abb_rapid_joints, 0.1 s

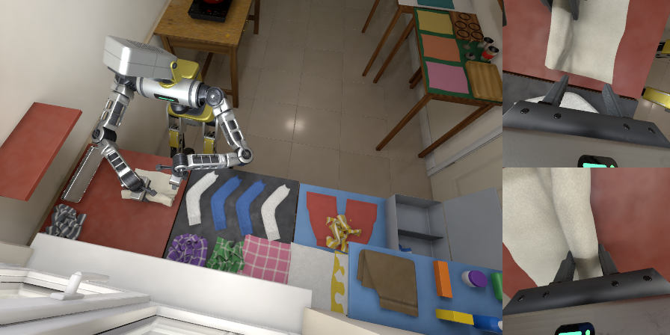R joints 69 10 -73 71 66 -95 -37, 504 -28 798, 0 -1 -100, 100 6 0, 40. L joints 56 41 -54 114 74 -93 -25, 416 110 865, 9 -30 -95, -100 -5 -8, 64. Torso joints 338. Base. Camera 781 557 1980, -43 -9 -90, -24 97 2
T_ROB_R: MoveAbsJ [68.9,10.2,-72.9,70.6,65.7,-95.0,-37.4], vmax, fine, tool0;
T_ROB_R: g_MoveTo 39.7;
T_ROB_L: MoveAbsJ [55.6,40.5,-53.6,114.3,74.0,-92.7,-25.2], vmax, fine, tool0;
T_ROB_L: g_MoveTo 64.0;
Set_torso [338.1];
Set_base [0.0,0.0,0.0];

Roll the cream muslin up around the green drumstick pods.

T_ROB_R: MoveAbsJ [68.7,11.0,-73.1,72.7,64.6,-94.4,-36.2], vmax, fine, tool0;
T_ROB_R: g_MoveTo 35.2;
T_ROB_L: MoveAbsJ [55.8,40.1,-53.6,113.5,74.4,-92.9,-25.5], vmax, fine, tool0;
